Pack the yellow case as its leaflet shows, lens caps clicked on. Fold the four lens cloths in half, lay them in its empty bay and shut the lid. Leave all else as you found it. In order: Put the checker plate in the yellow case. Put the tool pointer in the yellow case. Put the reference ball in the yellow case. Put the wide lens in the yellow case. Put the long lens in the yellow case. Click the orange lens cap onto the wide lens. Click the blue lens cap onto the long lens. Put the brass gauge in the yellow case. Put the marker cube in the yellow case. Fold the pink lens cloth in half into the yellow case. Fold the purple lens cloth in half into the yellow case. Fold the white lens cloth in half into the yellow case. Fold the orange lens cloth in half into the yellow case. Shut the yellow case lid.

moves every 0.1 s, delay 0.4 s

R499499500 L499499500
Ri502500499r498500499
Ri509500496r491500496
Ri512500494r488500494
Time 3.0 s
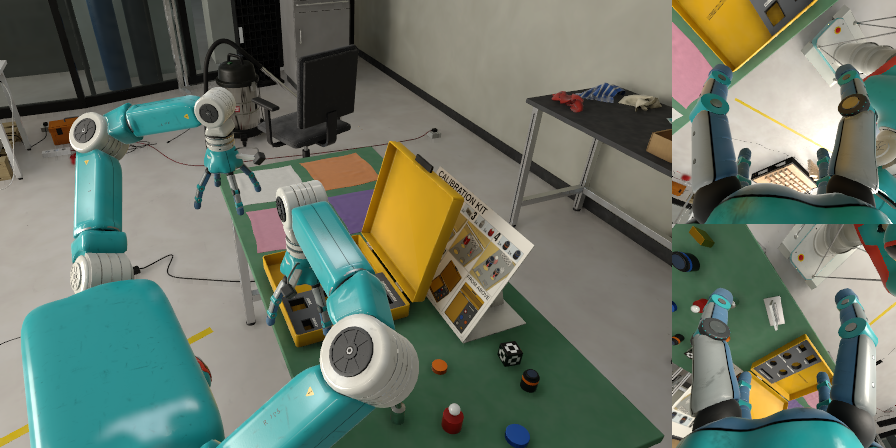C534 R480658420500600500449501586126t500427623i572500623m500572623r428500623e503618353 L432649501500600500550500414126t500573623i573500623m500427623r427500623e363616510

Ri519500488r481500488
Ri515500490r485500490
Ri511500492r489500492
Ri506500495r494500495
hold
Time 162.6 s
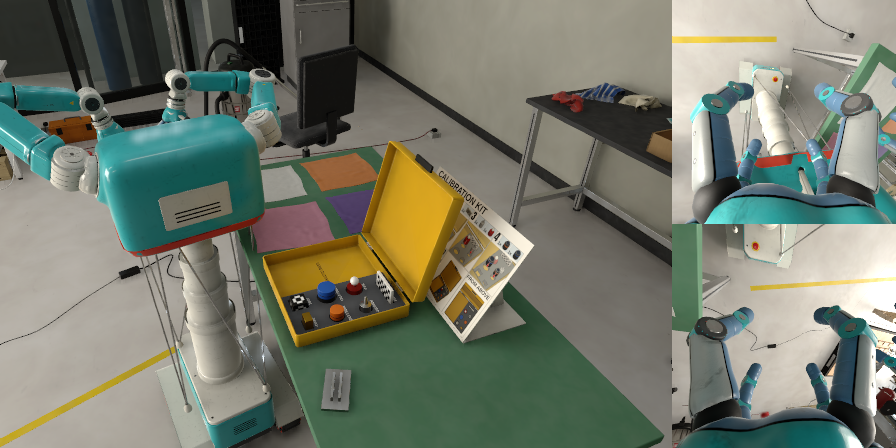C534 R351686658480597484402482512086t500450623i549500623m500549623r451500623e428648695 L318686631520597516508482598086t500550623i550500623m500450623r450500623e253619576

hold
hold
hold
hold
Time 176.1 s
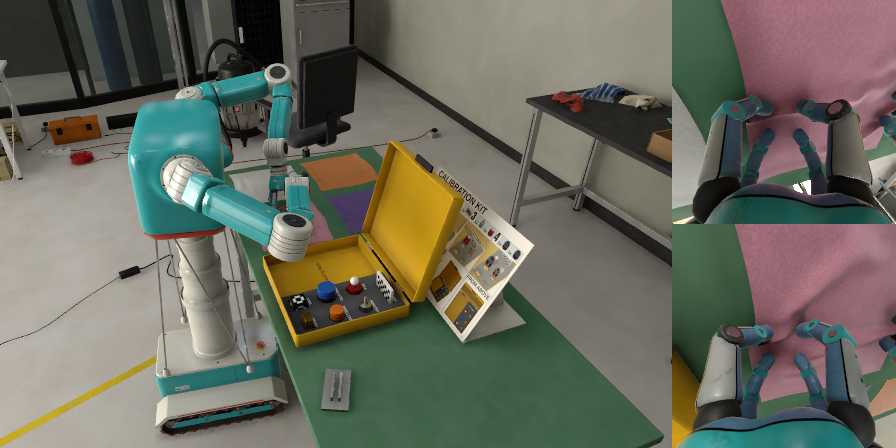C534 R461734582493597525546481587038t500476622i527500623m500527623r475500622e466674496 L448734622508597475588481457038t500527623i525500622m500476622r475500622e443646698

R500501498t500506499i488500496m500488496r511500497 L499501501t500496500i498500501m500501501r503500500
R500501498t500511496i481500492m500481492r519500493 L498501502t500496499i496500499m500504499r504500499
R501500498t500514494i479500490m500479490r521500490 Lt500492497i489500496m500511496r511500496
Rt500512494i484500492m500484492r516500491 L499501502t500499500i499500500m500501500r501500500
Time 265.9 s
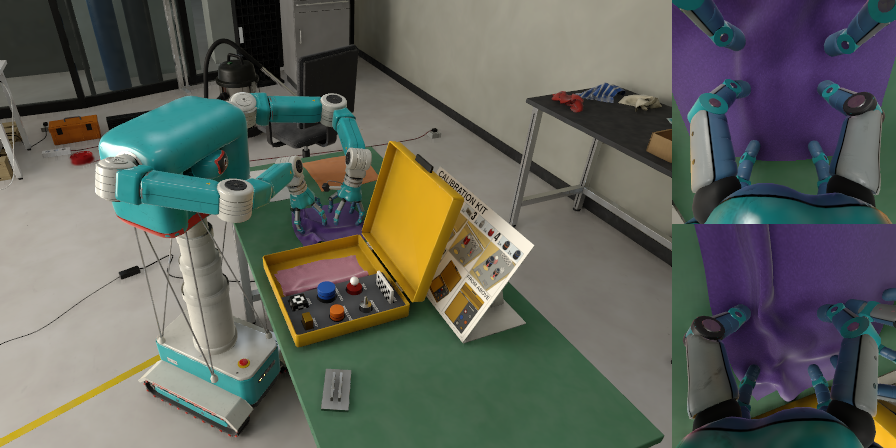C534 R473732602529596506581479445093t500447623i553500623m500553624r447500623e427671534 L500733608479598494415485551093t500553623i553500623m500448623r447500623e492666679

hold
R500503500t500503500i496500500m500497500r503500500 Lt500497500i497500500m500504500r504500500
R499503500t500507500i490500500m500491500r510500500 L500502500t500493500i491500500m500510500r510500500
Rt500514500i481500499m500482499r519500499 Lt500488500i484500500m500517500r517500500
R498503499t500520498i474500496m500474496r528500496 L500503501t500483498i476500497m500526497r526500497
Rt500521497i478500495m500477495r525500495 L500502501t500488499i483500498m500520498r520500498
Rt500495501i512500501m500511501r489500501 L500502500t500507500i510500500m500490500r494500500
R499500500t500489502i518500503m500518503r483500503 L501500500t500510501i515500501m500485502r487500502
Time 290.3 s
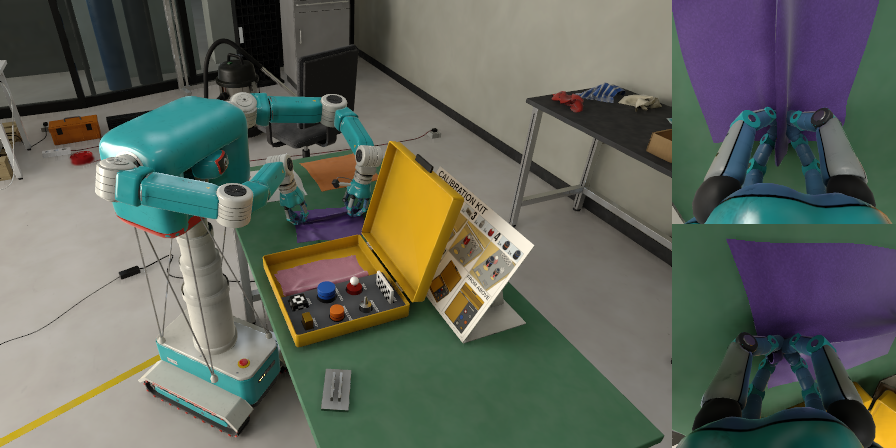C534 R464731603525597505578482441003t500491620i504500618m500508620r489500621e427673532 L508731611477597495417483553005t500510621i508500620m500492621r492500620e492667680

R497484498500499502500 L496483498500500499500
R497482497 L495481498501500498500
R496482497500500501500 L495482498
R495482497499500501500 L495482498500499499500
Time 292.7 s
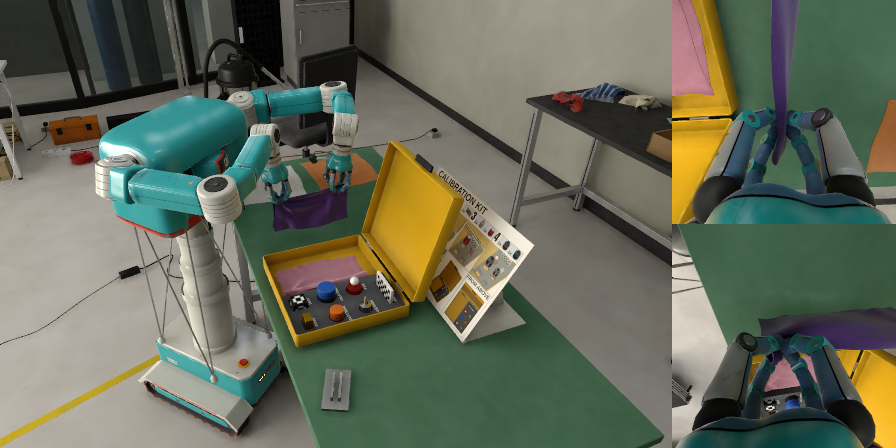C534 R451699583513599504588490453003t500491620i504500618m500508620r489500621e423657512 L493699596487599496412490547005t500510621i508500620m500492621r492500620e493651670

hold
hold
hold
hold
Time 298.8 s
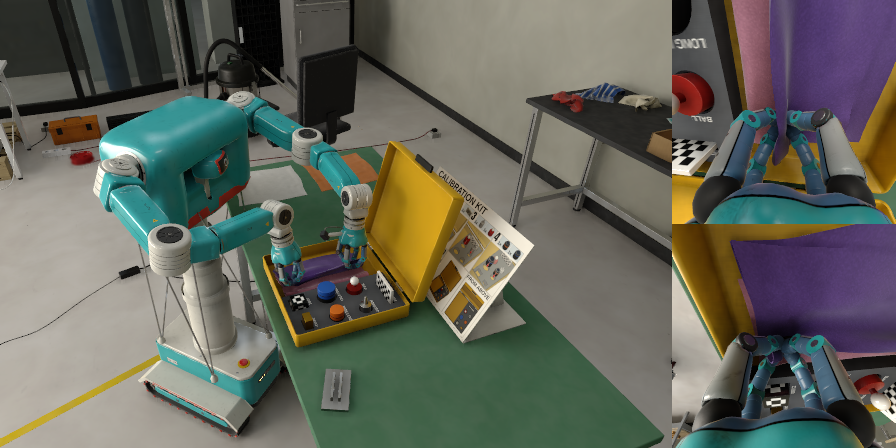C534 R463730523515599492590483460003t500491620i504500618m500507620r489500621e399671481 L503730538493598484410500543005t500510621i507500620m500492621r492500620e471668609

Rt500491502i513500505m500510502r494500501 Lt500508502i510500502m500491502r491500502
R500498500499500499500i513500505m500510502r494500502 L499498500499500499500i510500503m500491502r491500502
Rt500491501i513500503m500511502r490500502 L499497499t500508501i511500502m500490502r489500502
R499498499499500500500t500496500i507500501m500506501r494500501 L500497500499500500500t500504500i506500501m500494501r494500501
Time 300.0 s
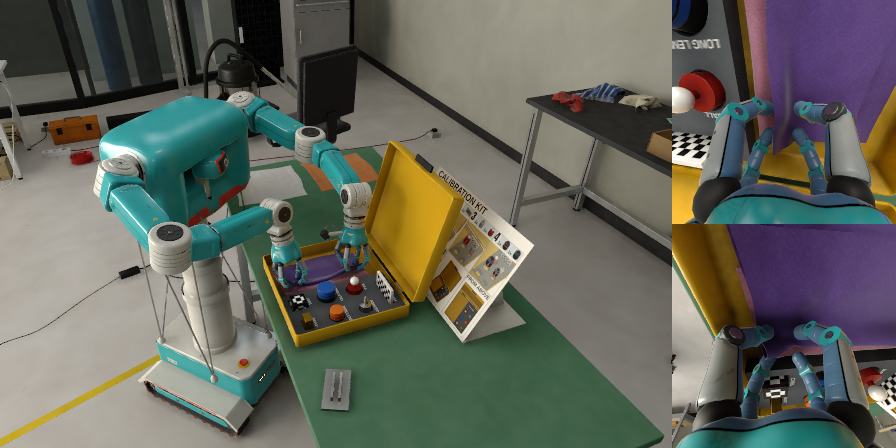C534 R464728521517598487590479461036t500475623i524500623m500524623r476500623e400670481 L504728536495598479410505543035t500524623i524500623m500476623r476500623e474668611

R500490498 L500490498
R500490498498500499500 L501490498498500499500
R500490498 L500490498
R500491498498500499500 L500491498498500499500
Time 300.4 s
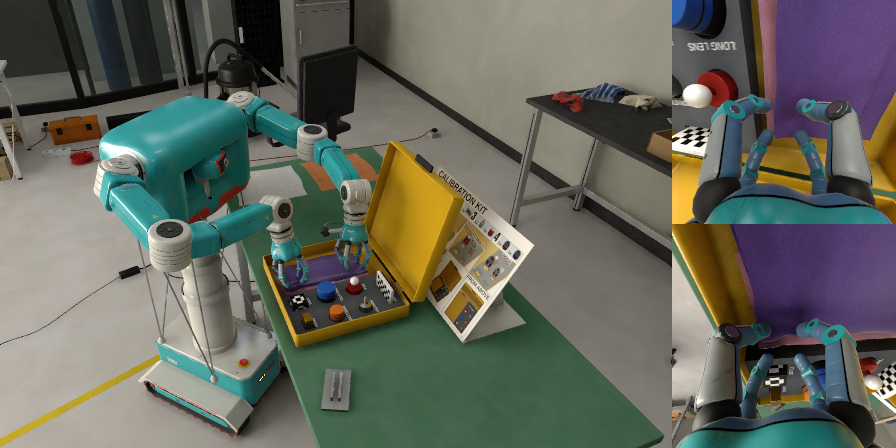C534 R464725520518597484589477462042t500472623i527500623m500527623r473500623e400668481 L504725534496597475410507543041t500527623i528500623m500473623r473500623e475667613

R500492498 L500492499
R500494499 L500494499
hold
L499498500
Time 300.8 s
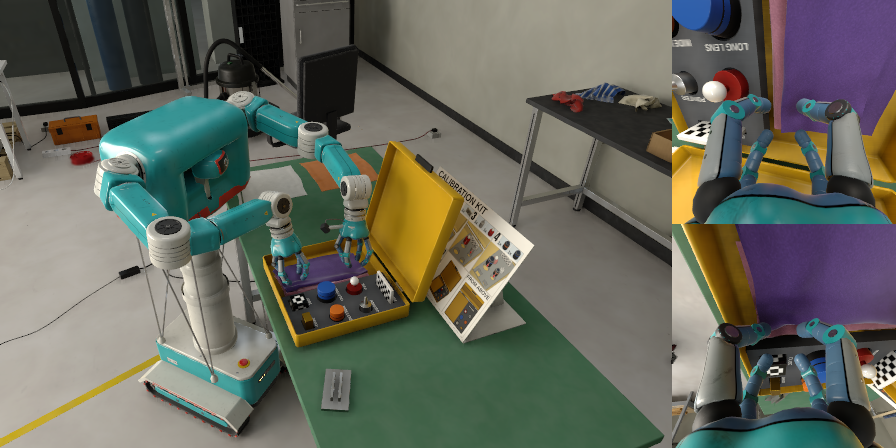C534 R465722519519596481589475462042t500472623i527500623m500527623r473500623e400666481 L505722533497596473410509542042t500527623i528500623m500472623r472500623e476665614

L499498501
hold
R499498501i501500500m500501500r499500500 L499498501t500501500m500499500r499500500
R498497503 L498497504500499500500
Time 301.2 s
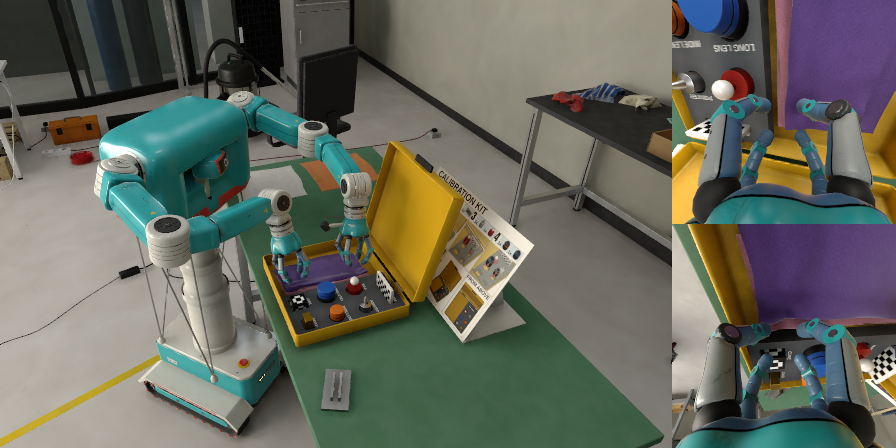C534 R465720518520596480589474462042t500472623i527500623m500527623r473500623e400665480 L505720533498596472410510542042t500527623i528500623m500472623r472500623e476664614

R497495507501499500500t500498500i502500500m500502500r498500500 L497495507501499501500t500502500i502500500m500498500r498500500
R496493511503499500500 L496493512502499502500
R495491513504499501500t500497500i503500500m500503500r497500500 L494491515503499502500t500503500i503500500m500497500r497500500
R494490517504498501500 L493490520504498502500
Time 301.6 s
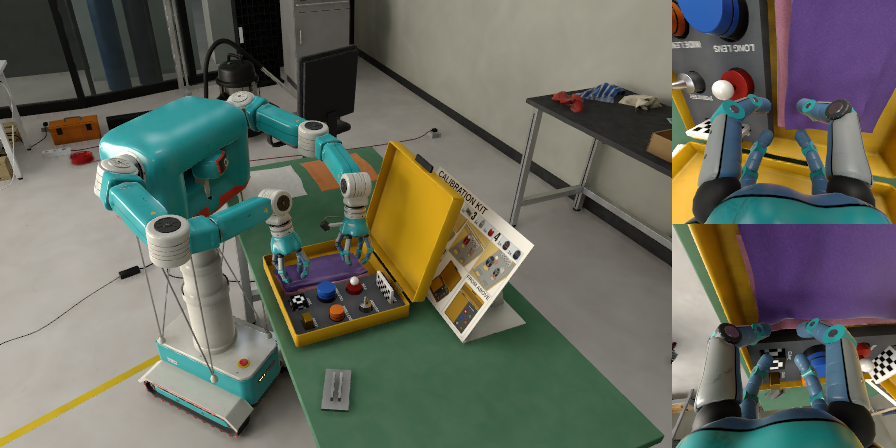C534 R465720518520596480589474462042t500472623i528500623m500528623r472500623e400665480 L505720533497596472410510542042t500528623i528500623m500472623r472500623e476664614

R494490522505497501500t500497500i504500500m500504500r496500500 L491490524504498503500t500504500i504500500m500496500r496500500
R493492525504496501500 L488492529503496503500i503500500
R493494527504494500500t500496500i504500500m500504500r496500500 L486494534502494503500t500503500i504500500m500496500r496500500
R493496529503493500500 L486497537502493503500t500502500
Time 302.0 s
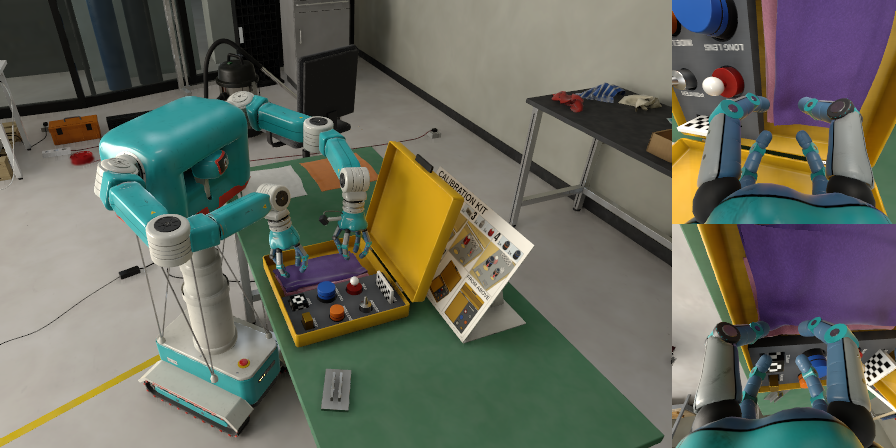C534 R463718522519597484590476463046t500470623i530500623m500529623r470500623e400664481 L504718537496597474409507541046t500530623i530500623m500470623r470500623e480663619

R493498530503493500500t500496500i503500500m500504500r497500500e510500510 L485498537502493503500t500503500i503500500m500497500r497500500
R493498530503492500500t500498500 L484498537501494503500
R493498530503492500500t500497500i503500500m500503500r497500500 L484499538501494503500t500504500i504500500m500497500r497500500
R493499531502493500500r497500500 L485499537502493502500i503500500
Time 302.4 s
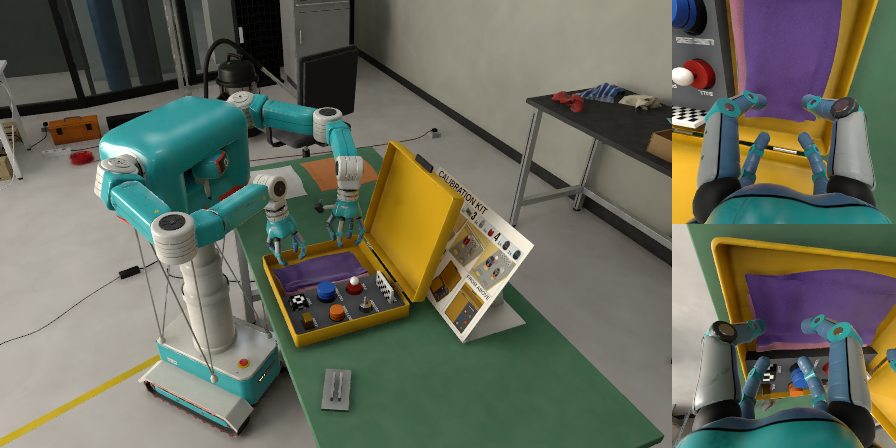C534 R461715533519598491592479467053t500467623i533500623m500533623r467500623e403664483 L499715550494597479407502536054t500534623i533500623m500466623r466500623e487661632

R494499531502493500500t500497500i504500500m500503500r496500500 L485499537502493502500t500503500i504500500m500496500r496500500
R494499531503493500500m500503500 L485498537501493503500t500502500
R494499531503493500500t500497500i504500500m500503500r497500500 L485499538501493503500t500503500i503500500m500497500r497500500
R495500532502492500500 L484500538501492502500t500502500m500498500r498500500
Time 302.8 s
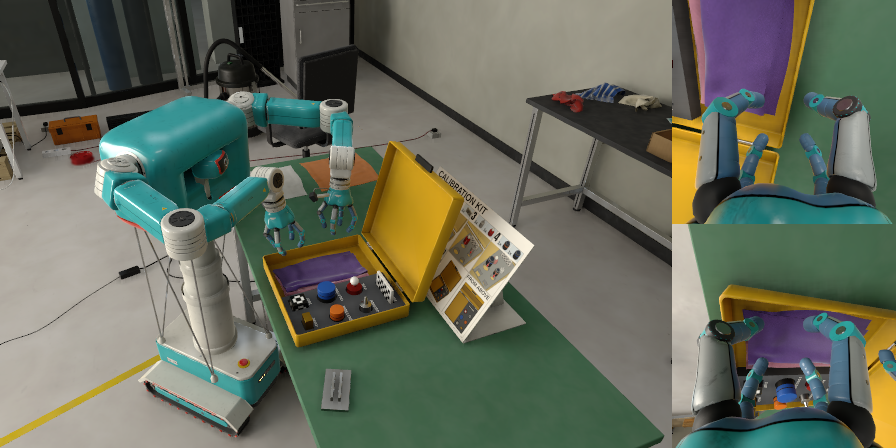C534 R458715547520598498596480478061t500463623i537500623m500537623r463500623e407665487 L493715568492598480403497525061t500538623i537500623m500463623r463500623e493660649

R496501532502491499500t500497500m500503500r497500500 L484501537501492502500t500502500i503500500m500497500r497500500
R496503533502491499500r498500500 L485502537500491502500i502500500m500498500r498500500
R497503533502490500500t500498500i502500500m500503500r498500500 L485504537499491501500t500502500i502500500m500497500r498500500
R498503534501490500500 L485504538499491501500m500498500
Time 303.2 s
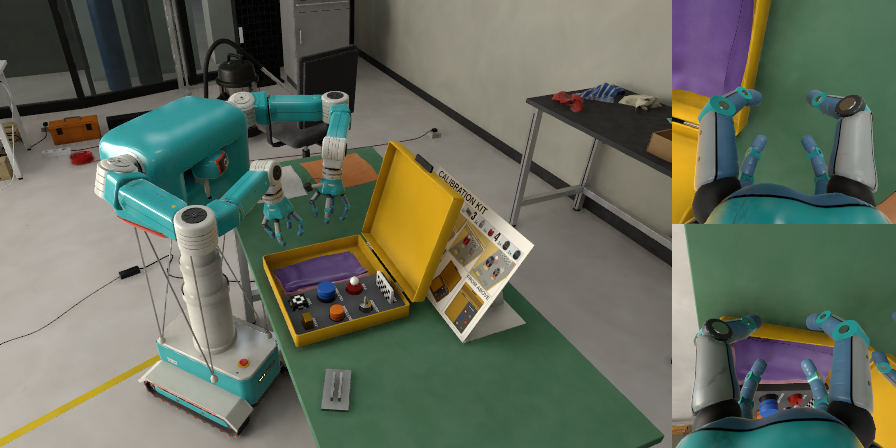C534 R456715561520598504597481488067t500460623i540500623m500540623r460500623e412667493 L487715584491598481401494514067t500541623i540500623m500460623r460500623e494659665

R497504534501490499500t500498500i503500500m500502500r498500500 L485504538500490502500t500502500i502500500m500498500r498500500
R497504533501490499500i502500500r498500500 L485503538500490502500r498500500
R498504533501490499500t500498500i502500500m500502500r497500500 L485503537499491501500t500502500i503500500m500498500r497500500
R498503534502490499500r498500500e509500524 L485504537499491501500t500502500i502500500r498500500
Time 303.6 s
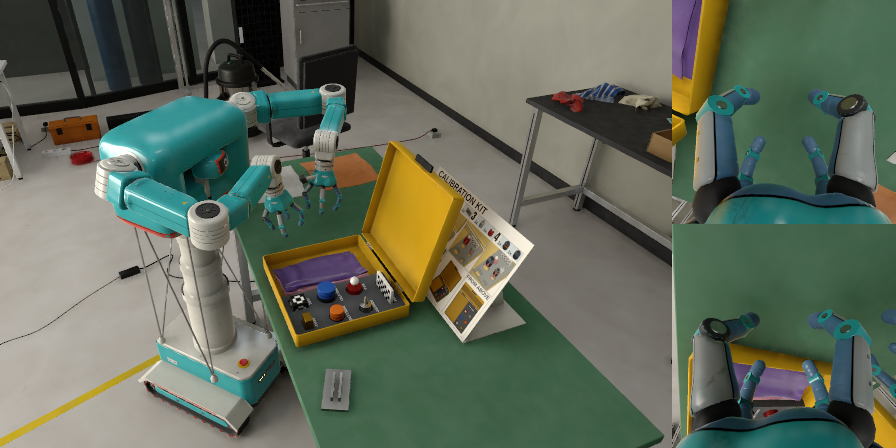C534 R455717575519598509598481501072t500457623i542500623m500543623r458500623e417669502 L481717600492597479400492501072t500542623i542500623m500457623r458500623e492658682

R498503533502491499500t500498500i502500500m500502500r498500500 L485504536500491501500t500502500i502500500m500498500r498500500
R498503528501492500500 L487503532500492501500
R498503523501493500500 L489502527500493501500t500501500
R498502518501495499500m500501500r499500500 L492502520500495501500i501500500m500499500r499500500
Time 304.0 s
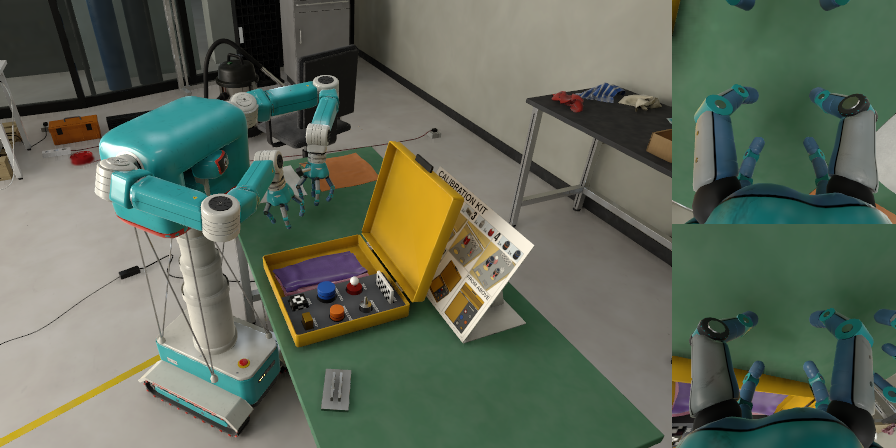C534 R455719590519597513597479515076t500455623i544500623m500544623r456500623e422670512 L475719616493597477401490487075t500544623i544500623m500456623r456500623e485656698

R499501513501496499500 L494501514500496501500e488503514
R499499507 L497500508e493507508
Le497505505
hold
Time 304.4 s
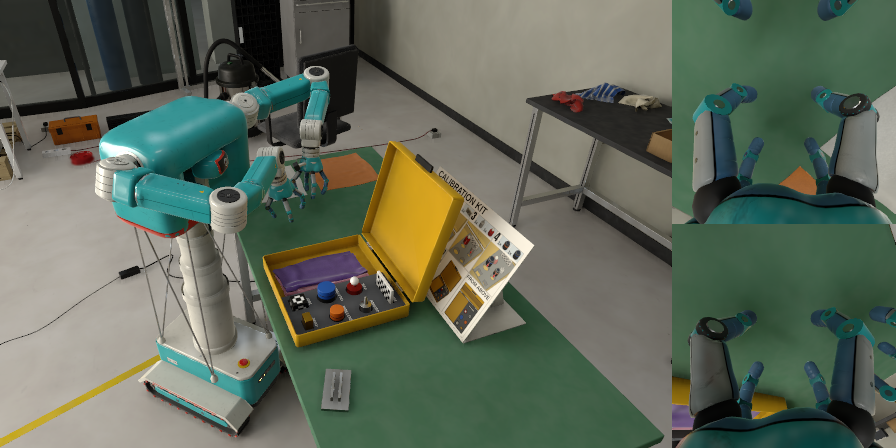C534 R454721601517597517594479526078t500454623i546500623m500546623r454500623e425671521 L470721629495597476404489475078t500546623i546500623m500454623r454500623e477652712

hold
L499498500
B500500505
B499500515
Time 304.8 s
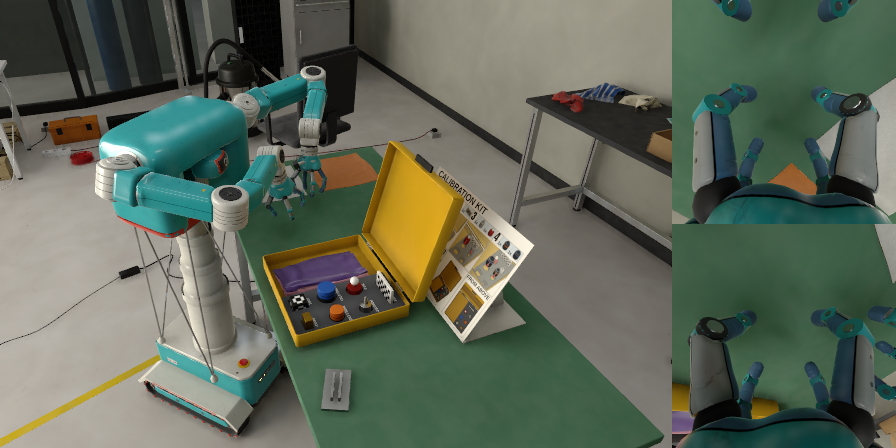C534 R454721604517597518593478528079t500454623i546500623m500546623r454500623e426671524 L470721632495597475405488473079t500546623i546500623m500454623r454500623e473653716

B499500528
B499501539
L499499501 B498502548
R501500501 B498503557
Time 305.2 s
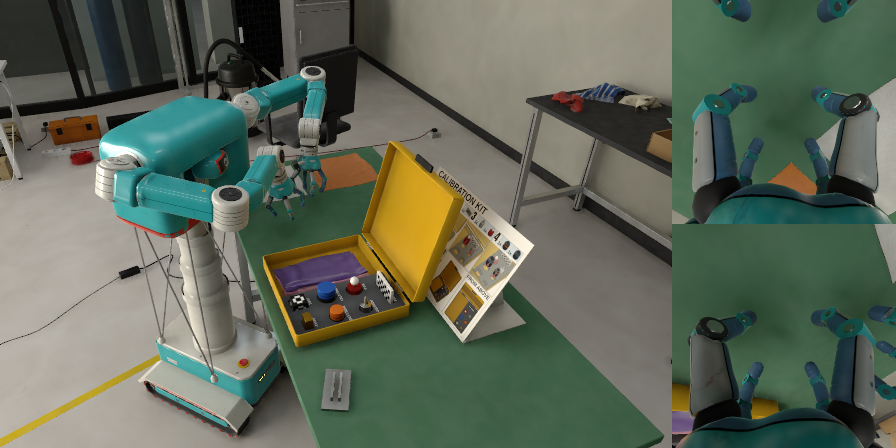C534 R454721604517597518593478529079t500454623i546500623m500546623r454500623e426671524 L469721632495597476405488472079t500546623i546500623m500454623r454500623e473653716

R500499501 L500499501 B498505565
B497507570
R500499500 B497509576
L499499500 B497511580
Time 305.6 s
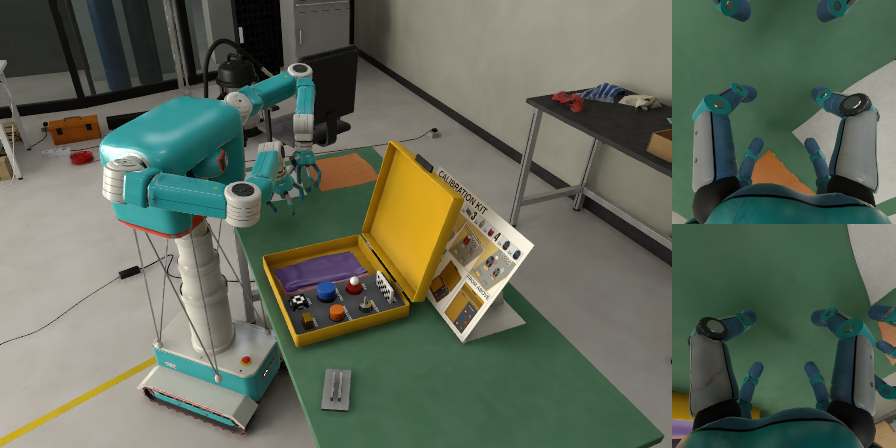C534 R453721613515597520589478540079t500454623i546500623m500546623r454500623e433671529 L464721643498597475409488461079t500546623i546500623m500454623r454500623e460653725

L499499501 B496513580
B496516579
B496518579
B496521572
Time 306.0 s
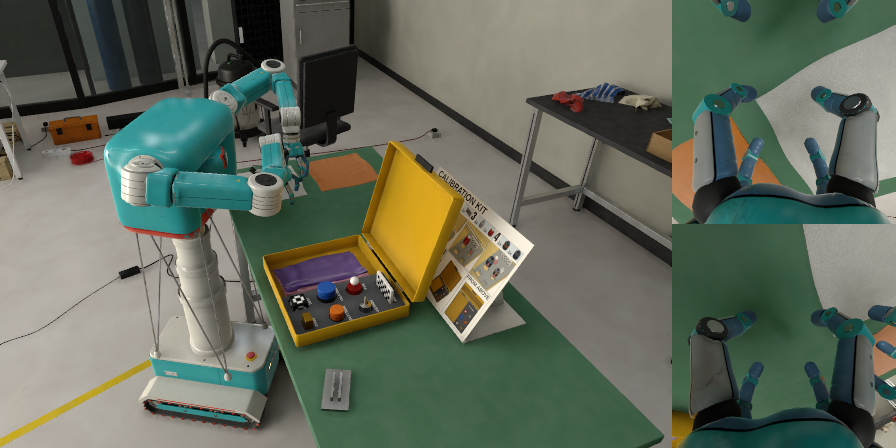C534 R448721628510597523579478557079t500454623i546500623m500546623r454500623e446671542 L454721660503597475419488443079t500546623i546500623m500454623r454500623e434653739

R500499500 B496523565
B496525561
B495528551
L501499500 B495530541
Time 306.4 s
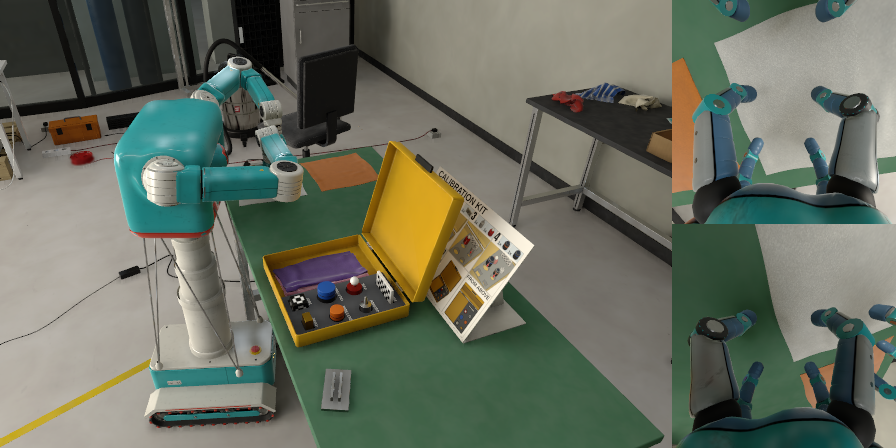C534 R441721644505597524564478574079t500454623i546500623m500546623r454500623e459671559 L438721676509597476434488426079t500546623i546500623m500454623r454500623e400653748

B495531537
B495533524
R501499500 B495534513
hold
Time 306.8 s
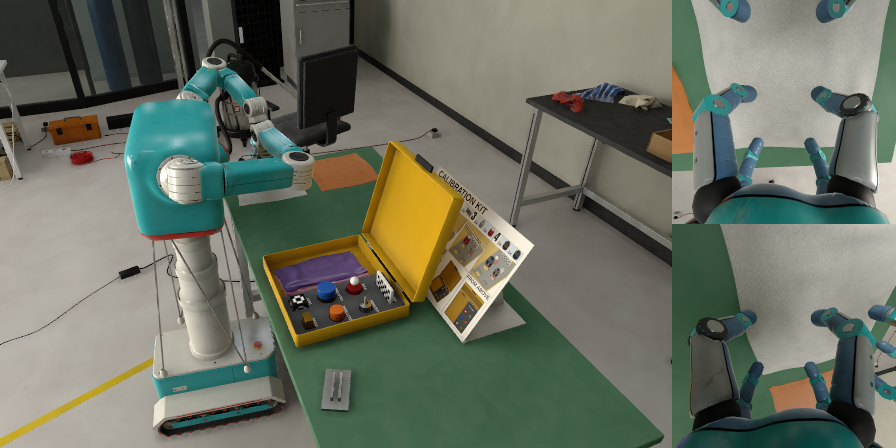C534 R434721653501597525550478584079t500454623i546500623m500546623r454500623e466671574 L426721685513597478447488416079t500546623i546500623m500454623r454500623e374653749

hold
L500499500
R500499499
hold
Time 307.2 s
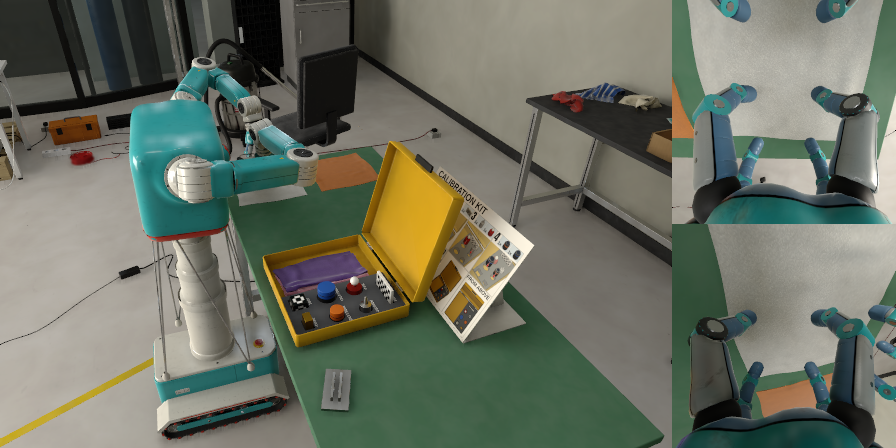C534 R431721656499597525545478587079t500454623i546500623m500546623r454500623e468671580 L422721687514597479452488413079t500546623i546500623m500454623r454500623e364653748

hold
hold
hold
hold
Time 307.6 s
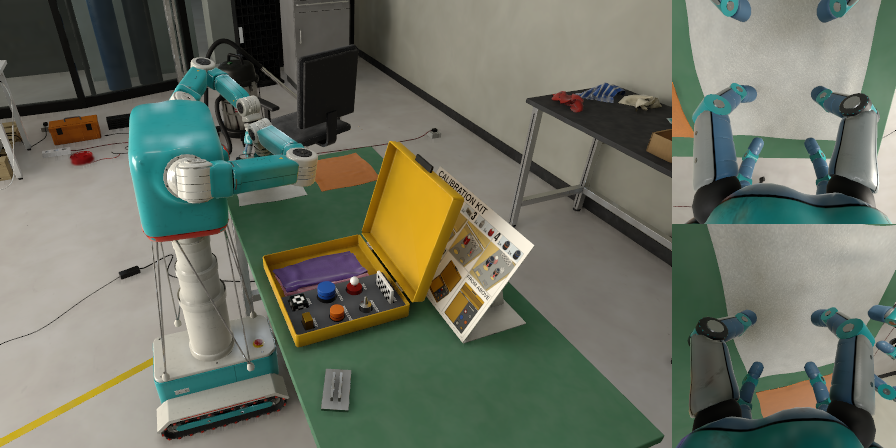C534 R431721656499597525545478587079t500454623i546500623m500546623r454500623e468671580 L421721687514597479453488413079t500546623i546500623m500454623r454500623e363653748

R500501500 L500501500 B500500500
R500503500 L500503499
R500505500 L501505500
R499506499 L499506499
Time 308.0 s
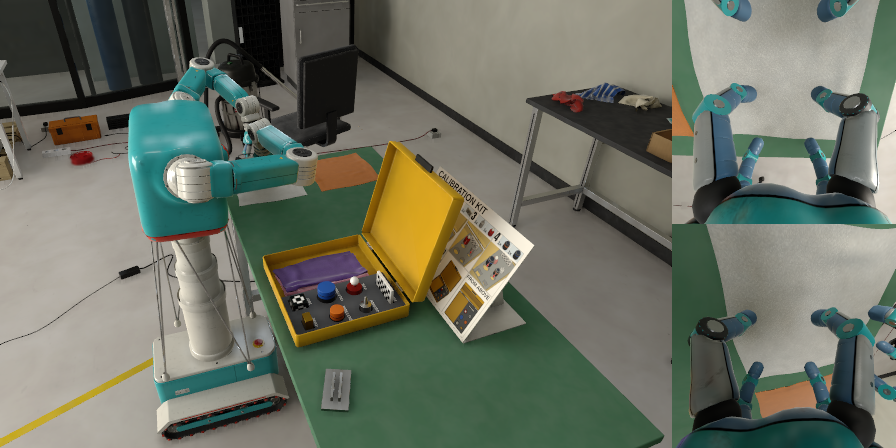C534 R430721656499597525544478587079t500454623i546500623m500546623r454500623e468671581 L420721687514597479453488412079t500546623i546500623m500454623r454500623e362653748

R500508499 L500509499
R502511500 L502512499
R502512500 L501512499
R501511500 L500511499
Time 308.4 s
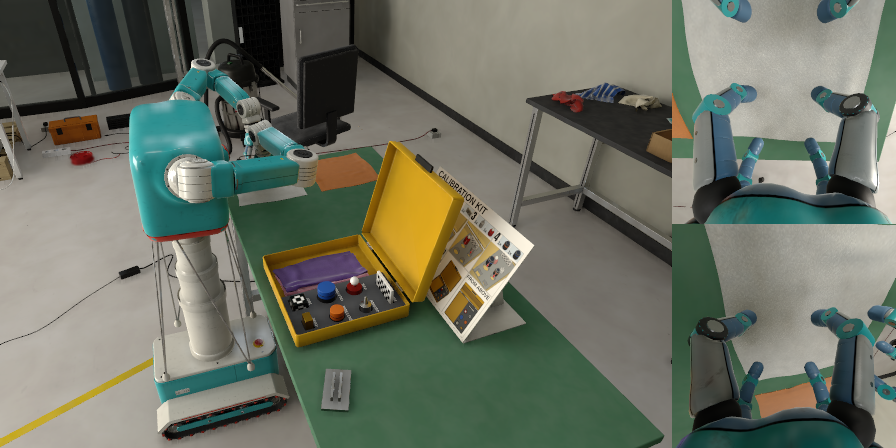C534 R431723657499597525544478587079t500454623i546500623m500546623r454500623e468672581 L421723687514597479453488412079t500546623i546500623m500454623r454500623e363654748

R500509500 L500509500
R500507500 L501506500
R500505499 L500504500
R500503499 L499503499
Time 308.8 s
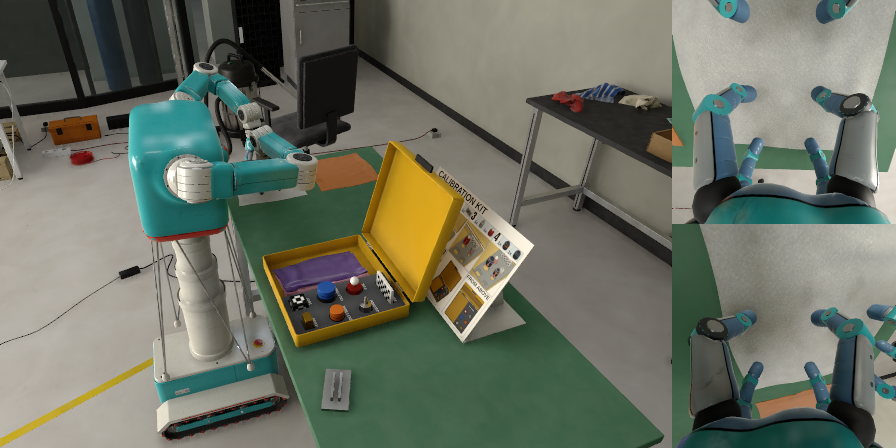C534 R431728657499597525544478587079t500454623i546500623m500546623r454500623e468675580 L421728687514597479453488412079t500546623i546500623m500454623r454500623e364658748

R499502500 L499502499
R499501500 L500502500
hold
R500499499
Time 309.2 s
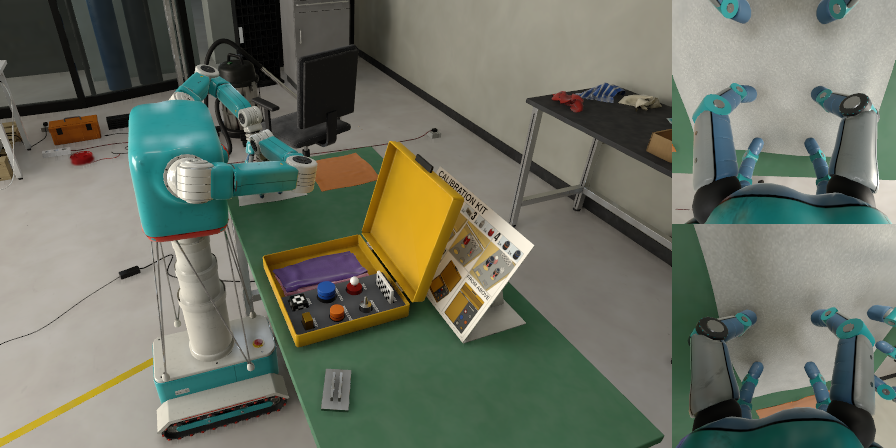C534 R431731657499597525544478587079t500454623i546500623m500546623r454500623e467677580 L422731687514597479453488412079t500546623i546500623m500454623r454500623e365660748

hold
hold
hold
R500500500 L499499499
R499501500t500499501 L499500499
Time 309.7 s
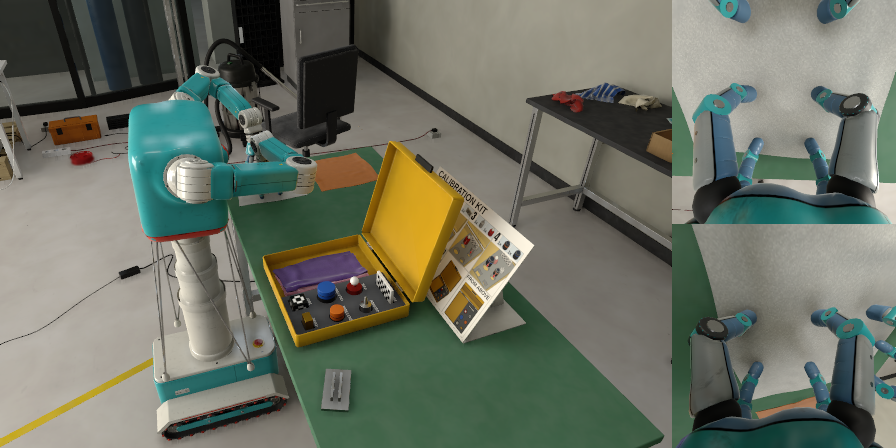C534 R431732656499597525544478587079t500454623i546500623m500546623r454500623e467677580 L422732687514597479453488412079t500546623i546500623m500454623r454500623e365661748

R499502500 L500501499
L500502499
hold
R500501501 L500501500
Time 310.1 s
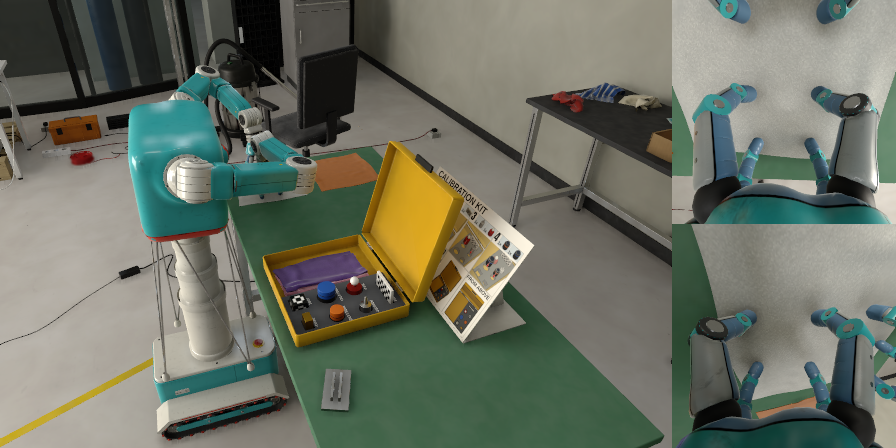C534 R431732657499597525545478587079t500454623i546500623m500546623r454500623e467677580 L422732687514597479453488412079t500546623i546500623m500454623r454500623e365661748

R501501501 L501500500r499500501
R503501501 L503500501
R504501501 L504501501
R506501502t500499500 L505501502
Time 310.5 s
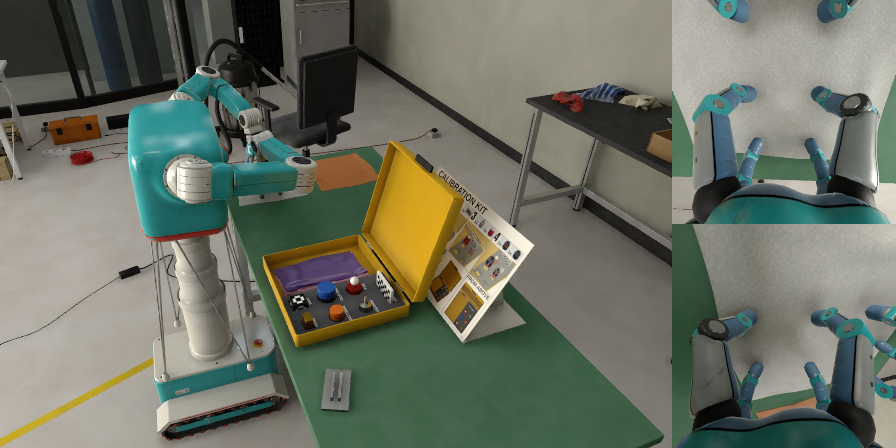C534 R431732656499597524544479587078t500454623i546500623m500546623r454500623e467677580 L422733687513597480453488412079t500546623i546500623m500454623r454500622e366661748

R507501502 L506501503r501500501
R507501502 L506501503r502500501
R506502502t500501500 L506501503r503500501
R506501501t500502500 L506501503r504500501
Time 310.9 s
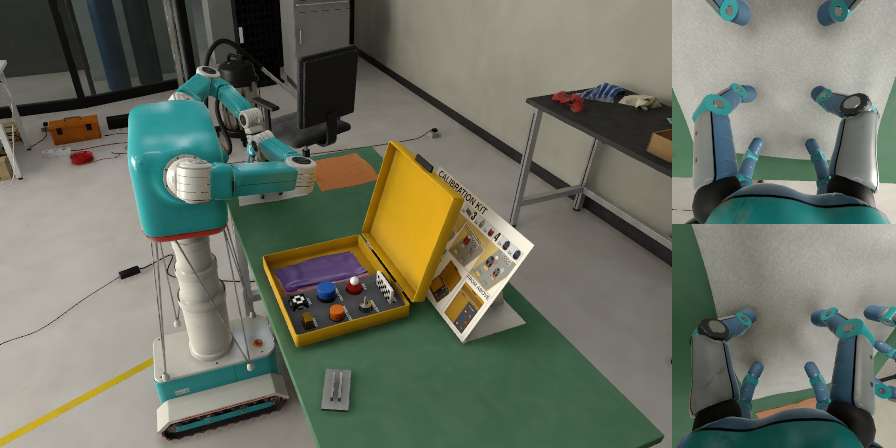C534 R432732657498597524544479587080t500453624i546500623m500546623r454500623e467677580 L422733687513597479453488412079t500546623i546500623m500454623r452500623e366662748

R507501501t500503500 L506500503r505500501
R507501502t500503500 L506501503
R506501502t500503500 L505501503r505500500
R505501502t500503500 L505501503
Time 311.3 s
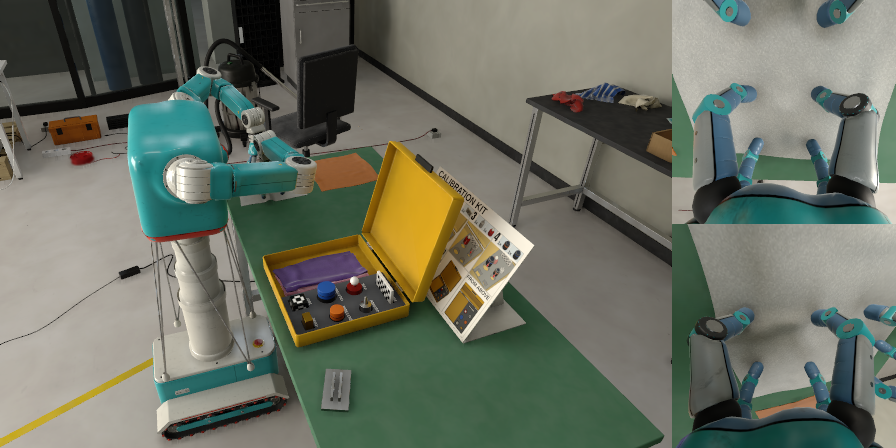C534 R433732657498597524545479587082t500451623i546500623m500546623r454500623e467677580 L424732687513597479454487412079t500546623i546500623m500454623r451500623e367662748

Rt500503500 Lr505500500
R503501501t500504500 L503500501
hold
hold
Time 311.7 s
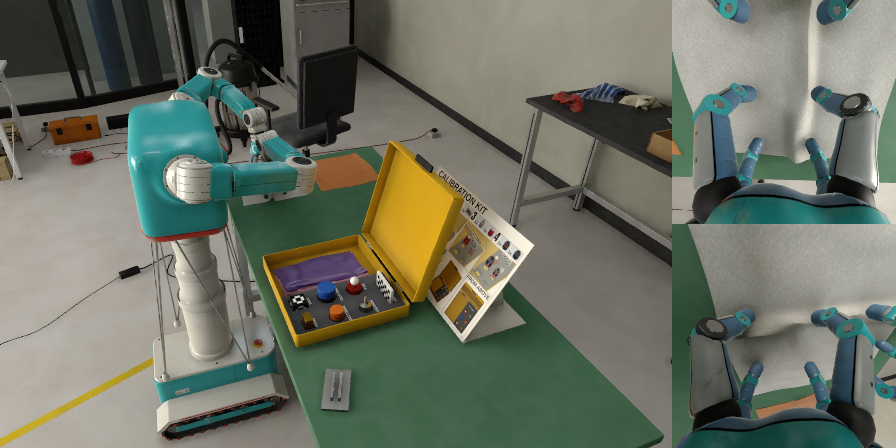C534 R435732658498597524545479587080t500452623i546500623m500546623r454500623e467677579 L426732688513597479454487412079t500546623i546500623m500454623r453500623e368662748

hold
hold
hold
hold
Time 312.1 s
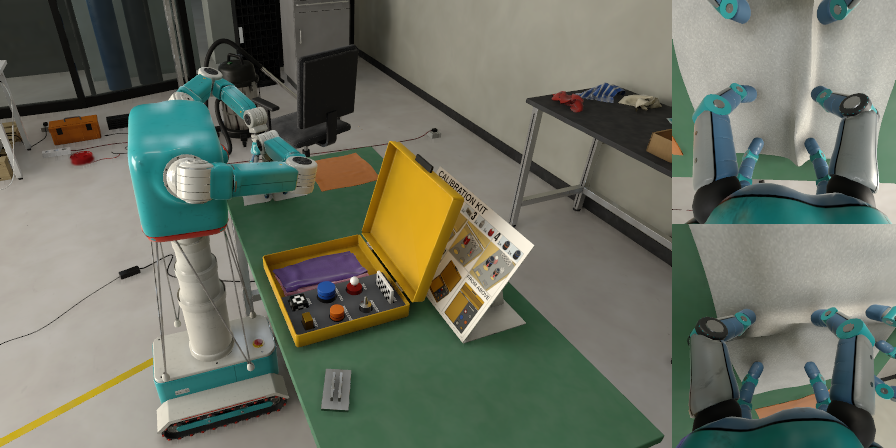C534 R436732658498597524545479587080t500453623i546500623m500546623r454500623e467677579 L426733688513597479454488412079t500546623i546500623m500454623r454500623e368662748

R502501501500499501500t500504501 L501501501499500501500
R502503501499499504500 L502502501498500504500
R503502501498500507500 L503501501497500507500
R503500502498500508500t500503500 L503500501497500508500
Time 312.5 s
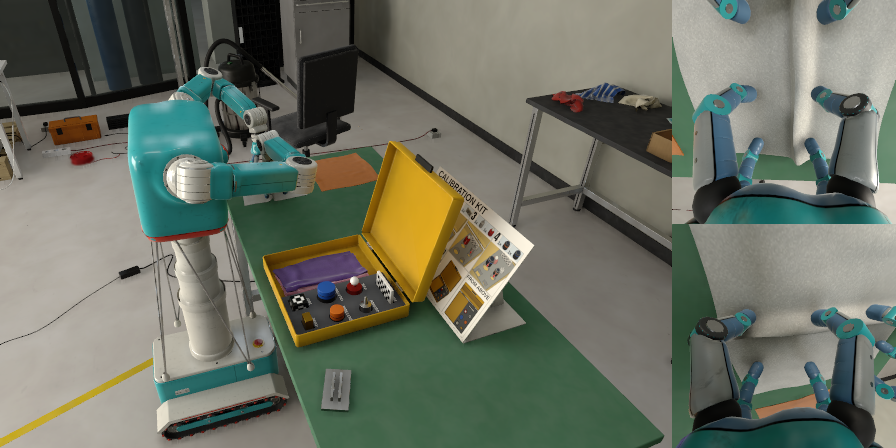C534 R436732658498597524545479587080t500453623i546500623m500546623r454500623e467677579 L426732688513597479453488412079t500546623i546500623m500454623r454500623e368662748

R502499502499500507500 L502499500497500507500r501500500
R500500501t500498500 Lr498500500
R500502501t500497500 L500501499m500498500r497500500
Rr498500501
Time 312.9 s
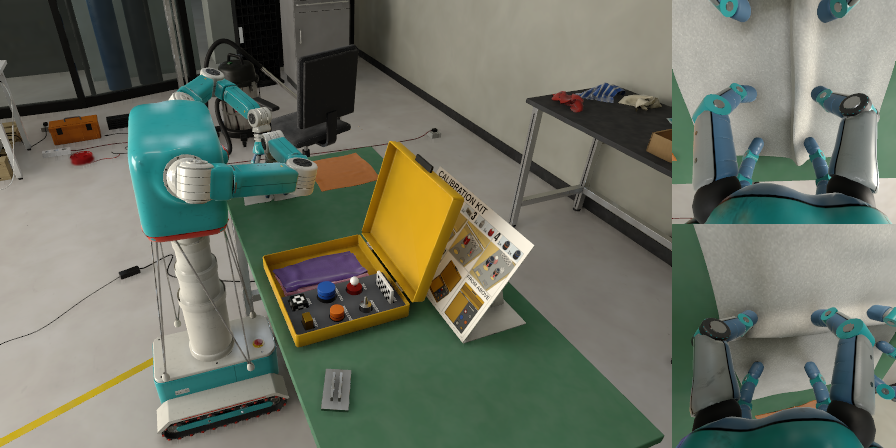C534 R437733658491597521546485588077t500456624i546500623m500546623r455500623e467678579 L427733689506597477455482413078t500546623i546500623m500455623r456500623e370663748

R498501500 L499501499m500498501
R497501500 L498501498m500498501
R496501499r498500501 L496501498
R494502498r498500501 L494501498m500498501
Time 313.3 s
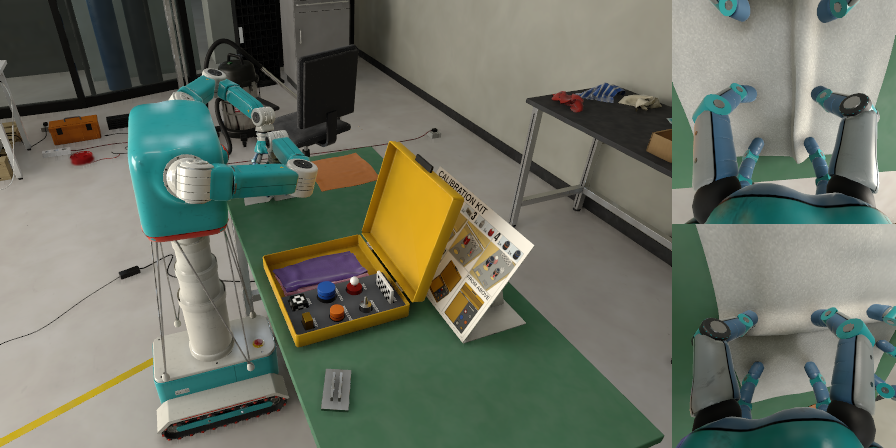C534 R437732658487597521547488588078t500455624i546500623m500546623r455500622e467679578 L427733689501597476456479413078t500546623i546500623m500455623r455500623e372663747

R493502498 L493502498
R492501497 L492502498
R492501497 L491501498m500501501
R493502497r501500501 L491501498m500502501
